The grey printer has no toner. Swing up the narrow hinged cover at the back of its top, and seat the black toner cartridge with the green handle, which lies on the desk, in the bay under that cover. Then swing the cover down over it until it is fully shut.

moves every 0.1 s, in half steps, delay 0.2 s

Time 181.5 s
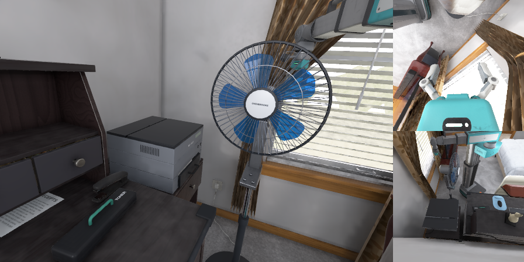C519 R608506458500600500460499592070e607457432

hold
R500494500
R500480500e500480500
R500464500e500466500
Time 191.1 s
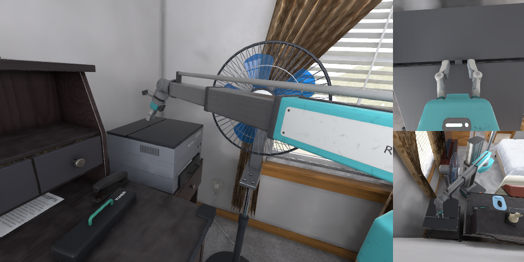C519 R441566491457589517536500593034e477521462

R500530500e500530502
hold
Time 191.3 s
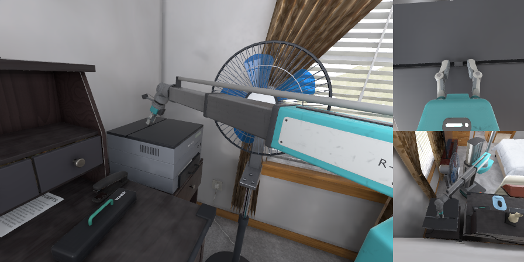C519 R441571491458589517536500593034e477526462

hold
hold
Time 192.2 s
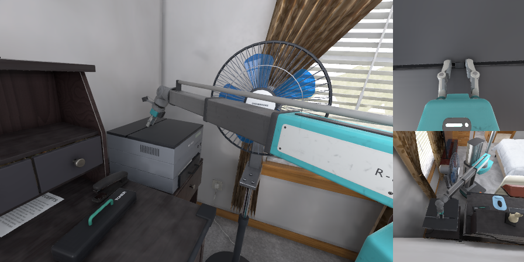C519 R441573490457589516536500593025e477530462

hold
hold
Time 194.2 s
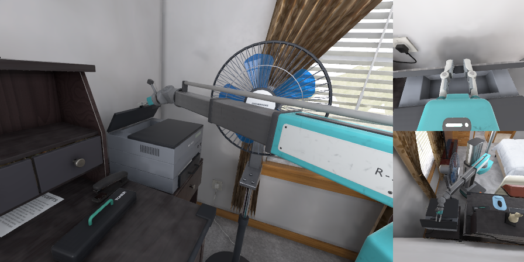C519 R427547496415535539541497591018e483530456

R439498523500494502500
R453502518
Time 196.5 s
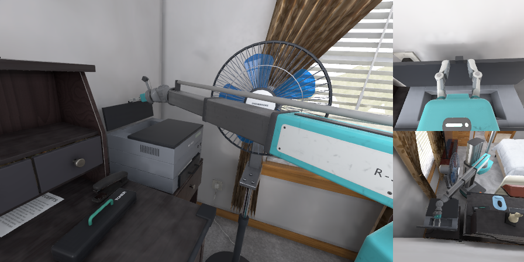C519 R419543498410527534536500593034e478530461

R554524419495520486500
R541524414493528486500
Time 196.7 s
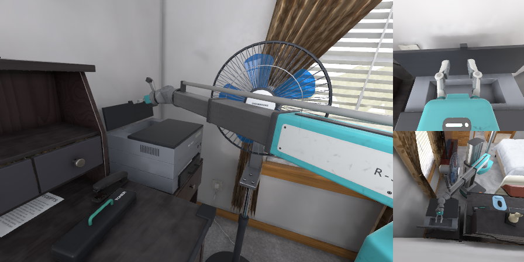C519 R426545492412530536537500593034e484530454

R529524415491530485500
R522526419491532485500
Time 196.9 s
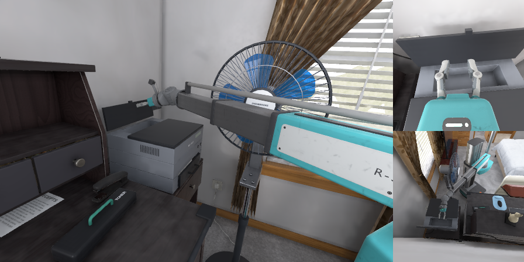C519 R432547483416535541544500590034e489530442

R516524419491532487500
R512524417491530489500
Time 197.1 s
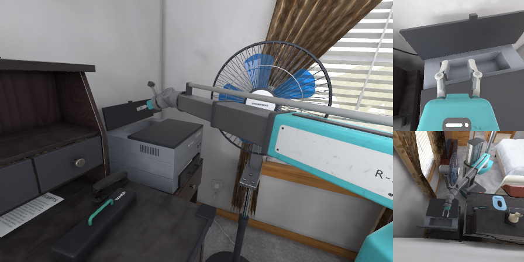C519 R436550472425542550556500583034e489530424

R511524412491530489500
R509524404489530487500
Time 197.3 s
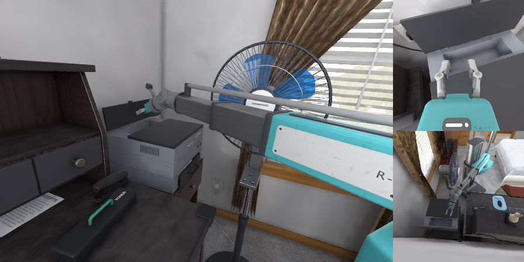C519 R438553463433547557565500576034e487530413

R509524400487532487500
R509524400487532489500
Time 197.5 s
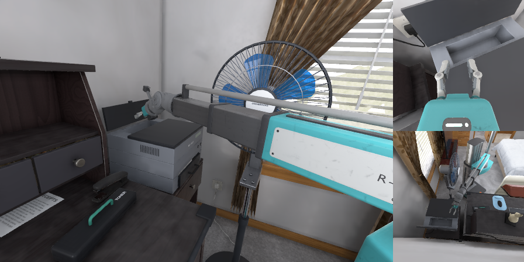C519 R438555455439551561571500571034e486530407

R507522400486530491500
R505522400484530491500
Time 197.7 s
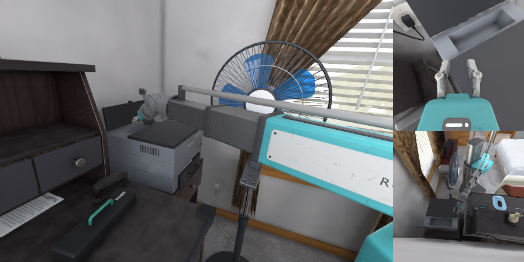C519 R439557445449556565578500562034e483530396

R503524400484530491500
R503522398482532493500
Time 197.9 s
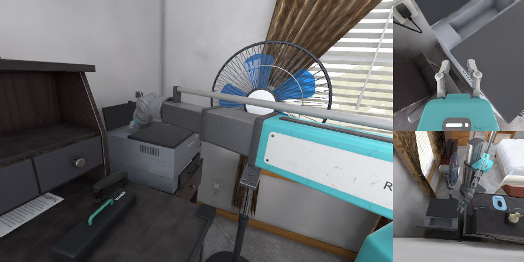C519 R440560431460562568586500551034e479530380

R503522398482532493500
R501522400482530495500
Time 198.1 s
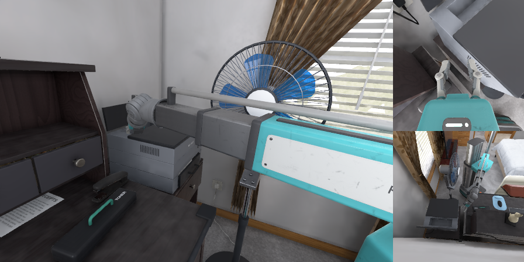C519 R440563420470567568591500540034e475530370

R499520398482530495500
R501520398482530497500
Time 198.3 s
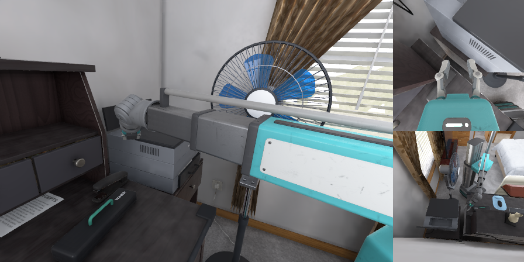C519 R441564412477571567595500532034e474530366

R499520398480532497500
R499520398480532499500
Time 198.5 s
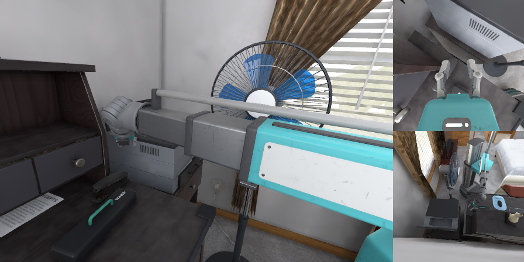C519 R441567401486575565598500521034e470530357

R497518400480530499500
R497518398480532501500
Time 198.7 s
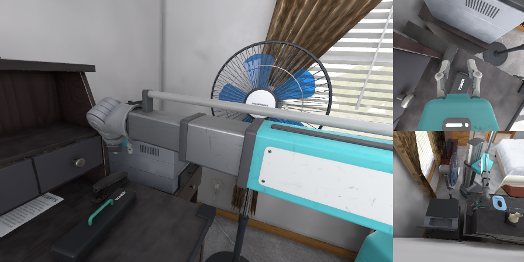C519 R441569389494579561600500509034e467530349

R497516398480532501500
R497514404482530503500
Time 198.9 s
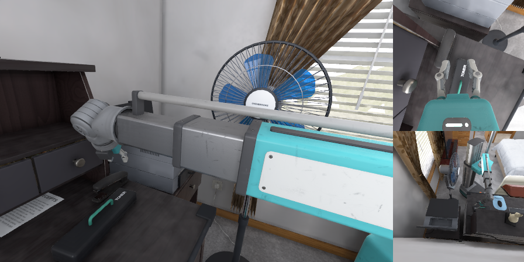C519 R441570379501583556600500498034e464530342

R498512426486522503500
R499510452490514501500
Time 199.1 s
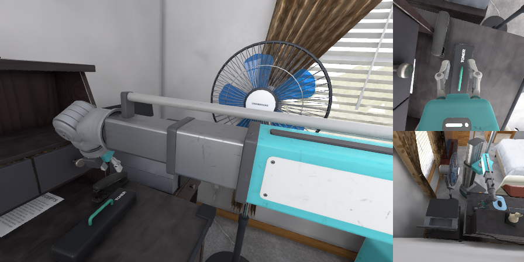C519 R441572367507587549599500486034e461530335

R499504478494508502500
hold
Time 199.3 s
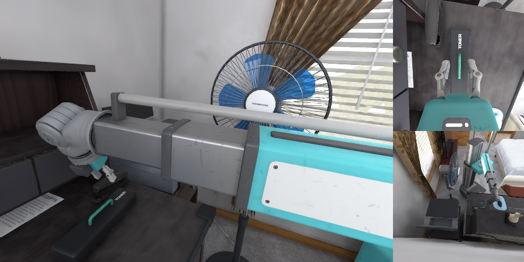C519 R440573359510589544597500477034e460530330

R500500500498500500500
hold
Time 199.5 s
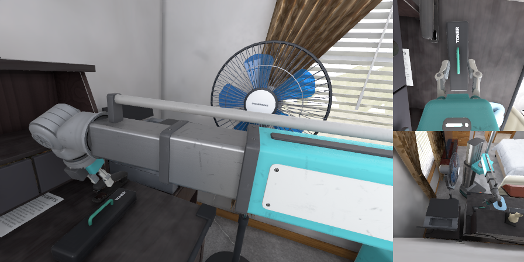C519 R440574356511590542597500474034e459530328

R498500500
R494500492
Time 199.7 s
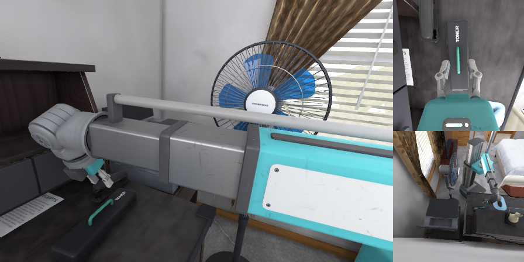C519 R440574356511590542596500474034e459530328

R491498485500502500500
R493498488
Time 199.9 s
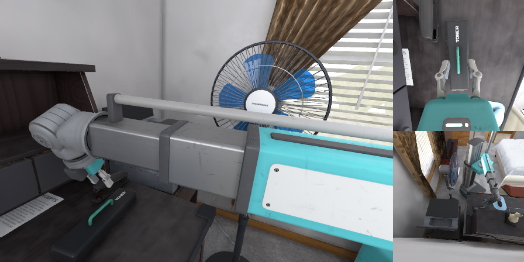C519 R440574356511590542596500474034e459530329

hold
hold
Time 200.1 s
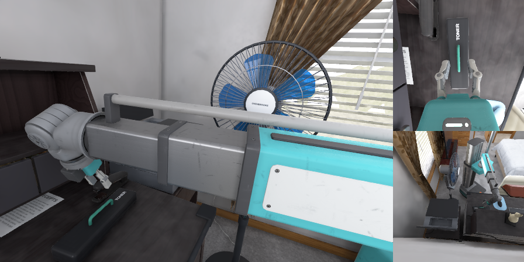C519 R439574354512590541596500473034e458530327

hold
R500506500e502506500
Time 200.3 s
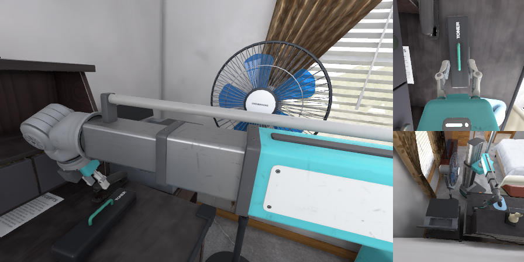C519 R439574354512590541596500473034e458530327

R500518500e502518500
R500534500e502534502
R500550500e502542504
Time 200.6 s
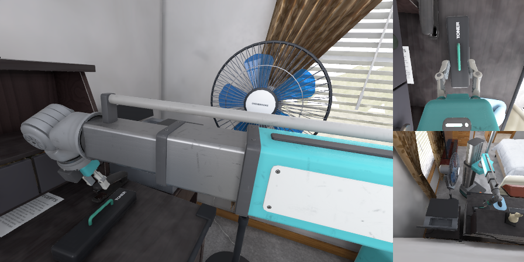C519 R439575354512590541596500473034e458531327

R500558500e502546506
R500556500e502544504
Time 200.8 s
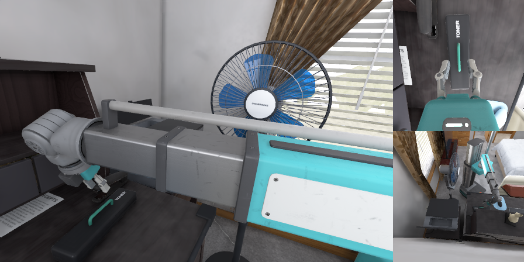C519 R439578354512590541596500473034e458533327

R500556500e502544502
R500554500e502544500
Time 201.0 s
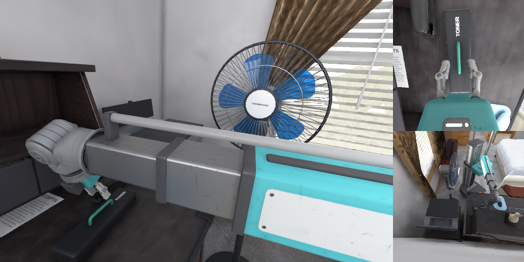C519 R439583354511591540596500473034e458539327

R500544500e500544498
R500528500e500532496
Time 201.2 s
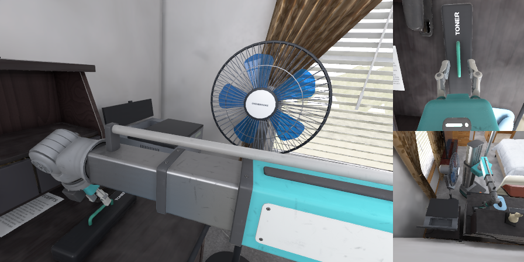C519 R439588354511591540596500473034e458544327

hold
hold
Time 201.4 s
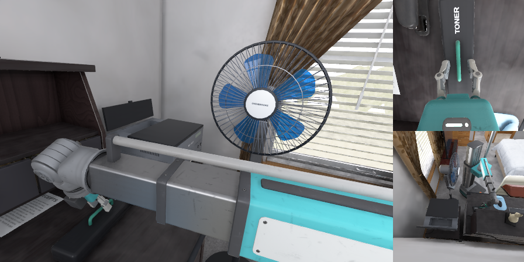C519 R439594354512590541596500473034e458550327

hold
hold
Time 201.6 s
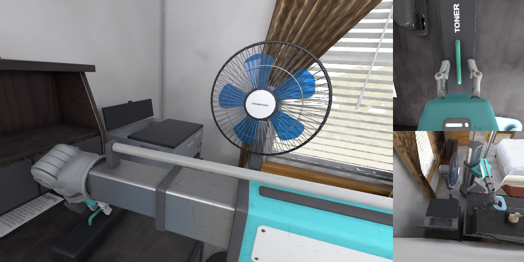C519 R439594354512590541596500473034e458550327

R502500500500500500466
hold
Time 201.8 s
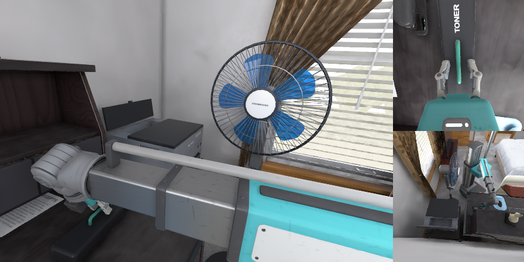C519 R439594354512590541596500473034e458550327

R500500500
hold
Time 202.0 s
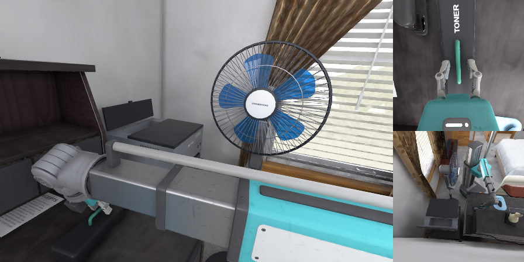C519 R439594354512590541596500473031e458550327

hold
hold
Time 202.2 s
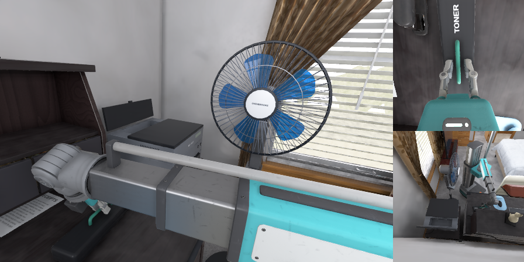C519 R439594354512590541596500473017e458550327

hold
hold
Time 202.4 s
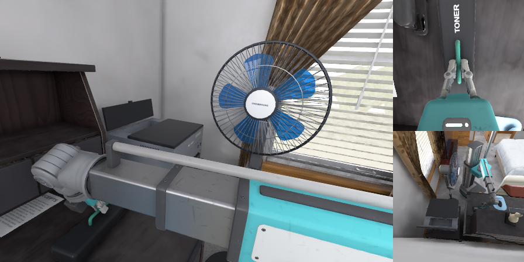C519 R439594354512590541596500473008e458550327

hold
hold
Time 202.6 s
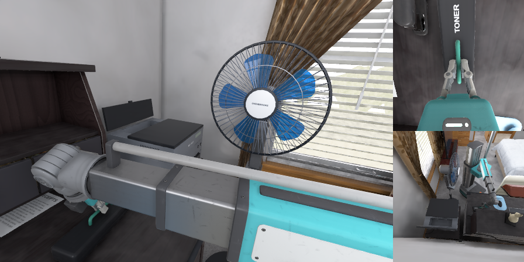C519 R439594354512590541596500473007e458550327

hold
R500492500e500492500
R500480500e500480500
R502464500e500466500
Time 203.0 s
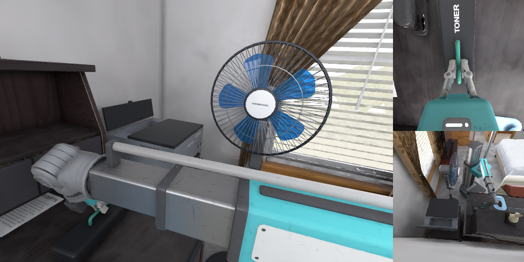C519 R439594354512590541596500473007e458550327

R502452500e500458498
R500440498e498454494
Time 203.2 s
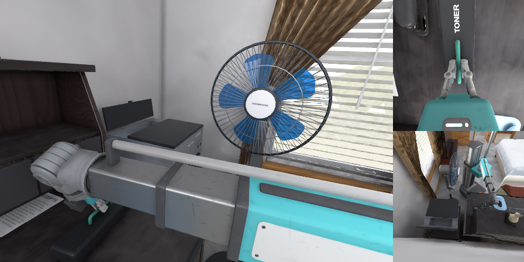C519 R439592354512590541596500473007e458548327

R500438498e496454492
R500440500e498456496
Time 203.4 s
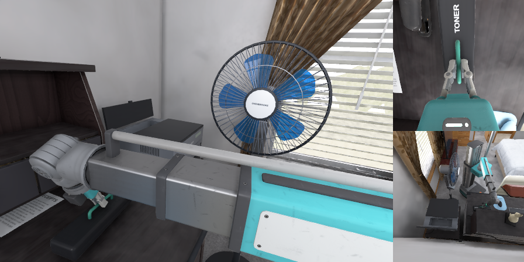C519 R439586354512590542596500473007e458541327

R500440500e498456498
R500442500e500456498
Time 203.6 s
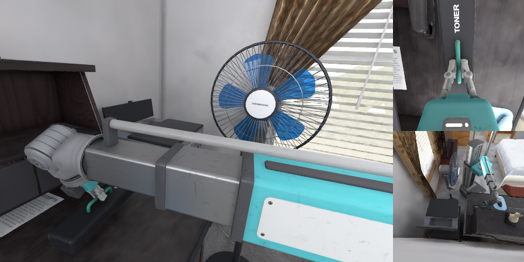C519 R439582354512589543596500473007e458538326

R500442498e500456498
R500442500e500456498
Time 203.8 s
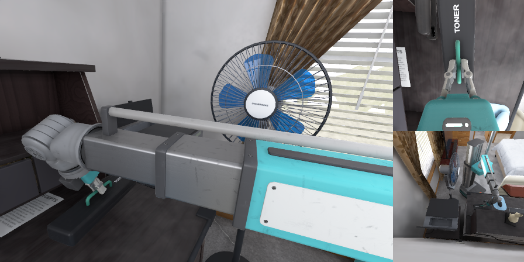C519 R439577354512589543596500473007e458533326

R500442498e500456498
R500442500e500456498
